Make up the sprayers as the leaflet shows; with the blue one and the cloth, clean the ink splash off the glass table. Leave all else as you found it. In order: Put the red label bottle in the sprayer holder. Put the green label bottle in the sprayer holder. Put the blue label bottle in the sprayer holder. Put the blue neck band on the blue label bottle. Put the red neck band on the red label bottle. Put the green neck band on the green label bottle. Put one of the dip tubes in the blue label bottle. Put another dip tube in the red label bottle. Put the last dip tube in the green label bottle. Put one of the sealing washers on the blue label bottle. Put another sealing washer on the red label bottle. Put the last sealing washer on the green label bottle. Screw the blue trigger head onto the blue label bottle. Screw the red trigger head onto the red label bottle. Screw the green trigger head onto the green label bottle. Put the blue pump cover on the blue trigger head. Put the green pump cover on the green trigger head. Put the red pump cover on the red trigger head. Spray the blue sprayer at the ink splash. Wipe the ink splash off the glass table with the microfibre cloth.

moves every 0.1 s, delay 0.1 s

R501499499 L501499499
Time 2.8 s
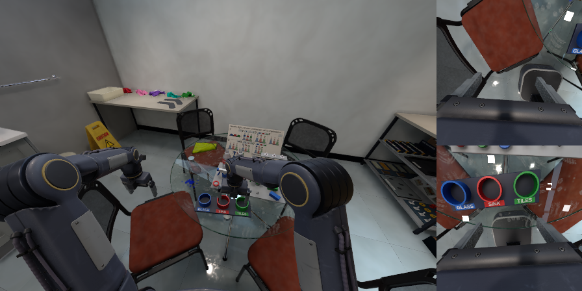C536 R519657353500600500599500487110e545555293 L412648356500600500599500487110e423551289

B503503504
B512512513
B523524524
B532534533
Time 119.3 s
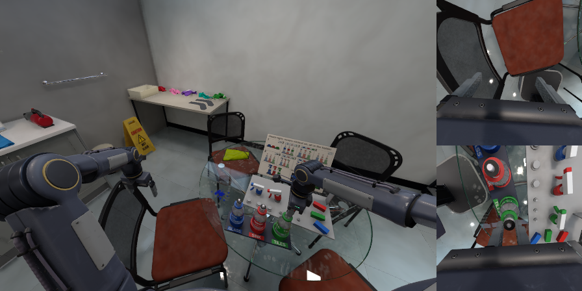C536 R575646332500600500545500589023e605559265 L412648357500600500599500487110e422551289

R500505499
R500503499
hold
hold
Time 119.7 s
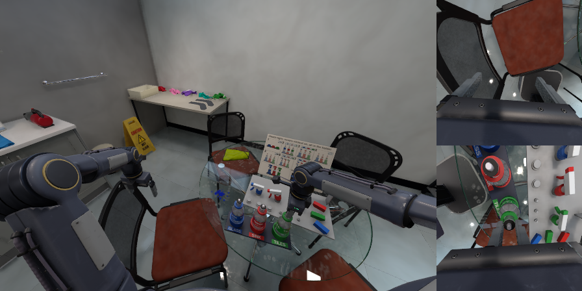C536 R575647332500600500545500589023e606559266 L412648357500600500599500487110e422551289

R500500499500500500510
R500500499500500500509
hold
hold
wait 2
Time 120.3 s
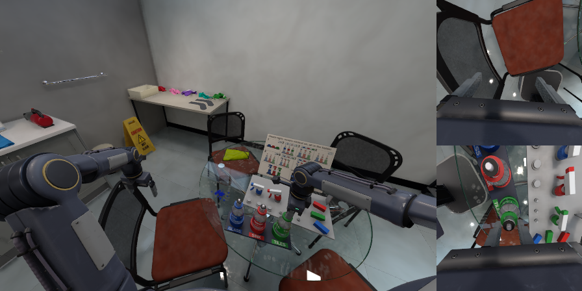C536 R575647332500600500545500589032e606559266 L412648357500600500599500487110e422551289

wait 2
R500489501 L514503496501501500500
R500480503 L529506493503502499500
R498482511 L541508491509505498500
R495489520e503510519 L549510490514508498500
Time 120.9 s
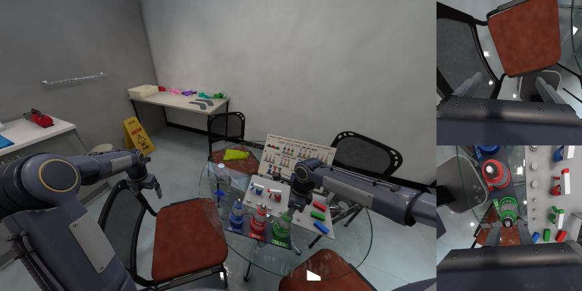C536 R575642335500600500545500589032e605558266 L423651355502600506599499483110e424549286

R493500531500499500500 L553510490516510497500
R491507540500499500504 L555510490516511496466
R490513544500499500500 L553510490516510495500
R489517545 L554510490516510494500
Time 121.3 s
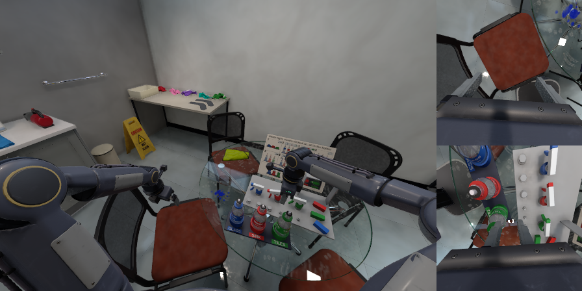C536 R571644351500600500544500590032e604567282 L446656351509596528595501469110e426546279

R489520545501499500500 L555510490516510493500
R490520544 L553510491515510493500
R492519539501499500500e486529535 L549508491513509493500
R493517532e487526528 L542506491511508494500
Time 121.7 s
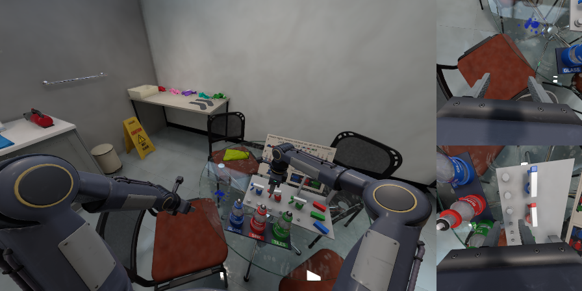C536 R567653369500600499543501590036e599579299 L468660347523586546590500456076e435544282

R494516529501499500500 L541506492511508494500
R493520532 L546507492512508493500e548504522
R493525534501499500500 L551509492514509491500e550510529
R493526527 L554509491514510490500
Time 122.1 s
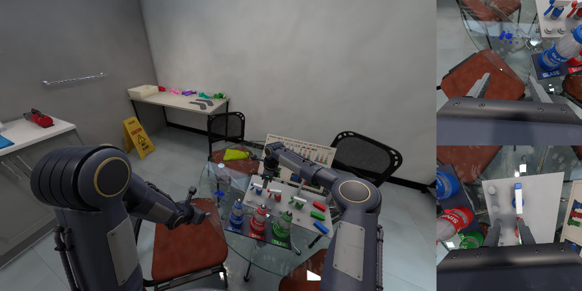C536 R564660381500600500542500591036e593587307 L484663344535576555585500447076e450544287

R496521517 L556509490514511490500
R498512508 L557510491513510490500
L554511493511508491500
L544511497507505494500e543526514
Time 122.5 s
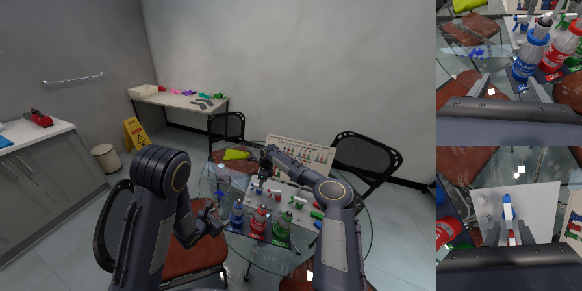C536 R562668388500600500542500591036e587596314 L510668340554557562575500434076e478557302

L532510501e531518505
L517506502e516509501
L505502500
hold
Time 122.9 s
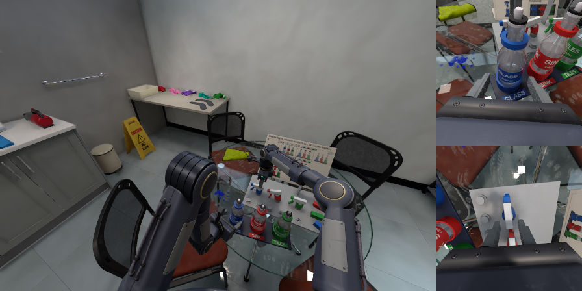C536 R562667388500600500542500591036e587595314 L519672341556555562574500433076e487561303

hold
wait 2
R499499499 L499498499
L498498499
hold
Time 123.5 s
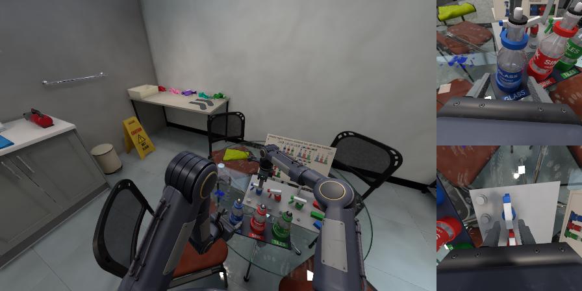C536 R562667388500600500542500591036e587595314 L519671341556555562574500433076e486561303

R499499499
hold
R499500499 L501501500
R499507499499499499500 L507506506
R499514499 L513511512
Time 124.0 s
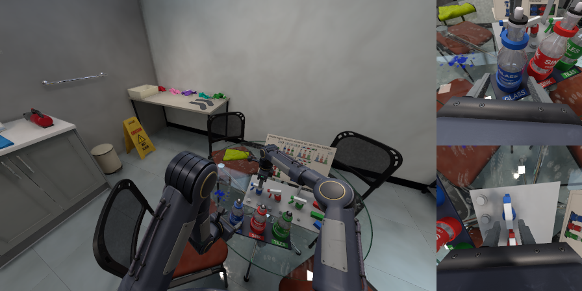C536 R562669388500600500541500591036e587596315 L520672342556555562574500433076e488562304

R499519499 L515513515
R499519499 L514512513500500500477
R499516498 L508507507
R500512499 L503502502
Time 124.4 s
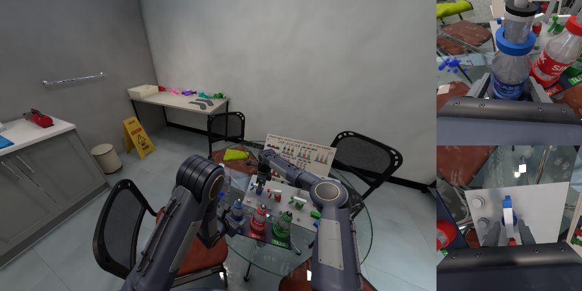C536 R562677387500600499541500591036e586600315 L526677347556555562574500433076e491567307

R500506499
hold
hold
R499499499500500500464
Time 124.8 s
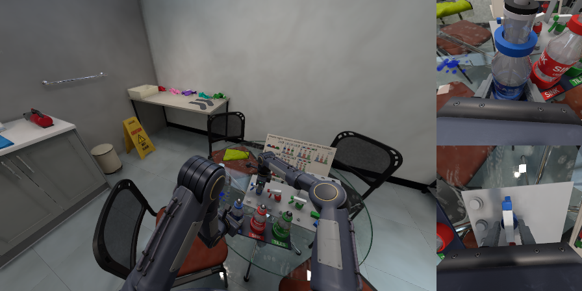C536 R562678387501600499541500591036e587601316 L526678347556555562574500433057e491567307

hold
L499499499500500500494
hold
hold
